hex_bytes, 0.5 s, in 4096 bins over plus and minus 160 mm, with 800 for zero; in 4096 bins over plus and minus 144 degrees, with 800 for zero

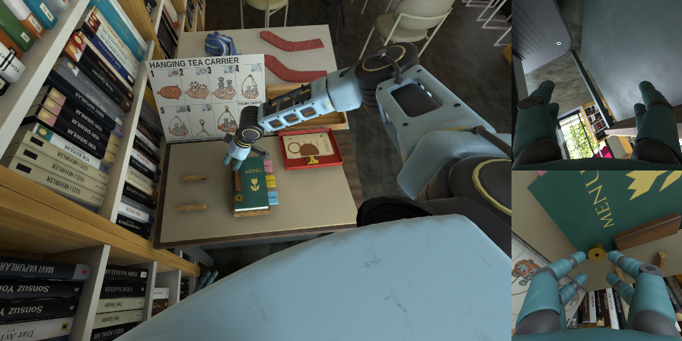R -79 642 410, -31 94 10, -31 0 -95, 29, tips 18 -22 131, 19 23 131, -19 22 131, -19 -23 131. L -137 880 11, 52 66 54, -30 -46 84, 112, tips 19 66 131, 19 -66 131, -19 -66 131, -19 66 131. Base. Head -27 60. Camera 1529, 0 87 50, 100 0 0

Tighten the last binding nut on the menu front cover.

85B89F85B7157FD576BDE800800800800800800800800800800800800800800800800800800000800800800800800800800800800800800800800800800800800
